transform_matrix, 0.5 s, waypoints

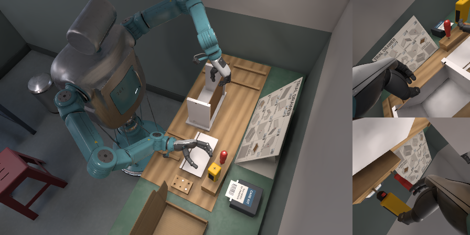R 627 -164 186, 90 -43 -3, 43 90 3, 66, tips 15 6 125, 21 87 125, 4 88 125. L 549 185 281, -21 -2 -98, -98 5 21, 20, tips 16 -29 124, 22 -64 125, 4 -64 125. Base. Camera 792 -506 1172, -32 42 -85, 89 45 -11
right matrix: -0.013 0.430 0.903 0.627 0.040 0.902 -0.430 -0.164 -0.999 0.031 -0.029 0.186; gripper: 0.066; thumb: 0.015 0.006 0.125; index: 0.021 0.087 0.125; middle: 0.004 0.088 0.125
left matrix: -0.045 -0.977 -0.208 0.549 -0.999 0.050 -0.015 0.185 0.025 0.207 -0.978 0.281; gripper: 0.020; thumb: 0.016 -0.029 0.124; index: 0.022 -0.064 0.125; middle: 0.004 -0.064 0.125
base: 0.000 0.000 0.000

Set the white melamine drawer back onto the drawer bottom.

right matrix: -0.012 0.430 0.903 0.625 0.040 0.902 -0.430 -0.164 -0.999 0.031 -0.028 0.187; index: 0.021 0.087 0.126; middle: 0.004 0.087 0.126
left matrix: -0.046 -0.978 -0.204 0.548 -0.999 0.050 -0.017 0.185 0.027 0.203 -0.979 0.282; thumb: 0.015 -0.028 0.124
base: -0.071 0.030 0.000
